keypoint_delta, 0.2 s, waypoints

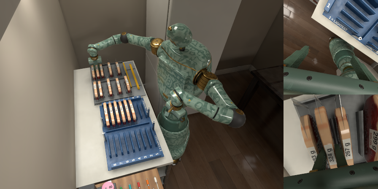R -411 1056 1325, 0 100 0, 97 0 25, 22. L 184 886 638, 0 100 0, -58 0 82, 110. Base. Camera 1131, 0 72 69, 100 0 0

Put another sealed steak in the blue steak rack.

R500487500504500501494500498 L500500500 B500500500
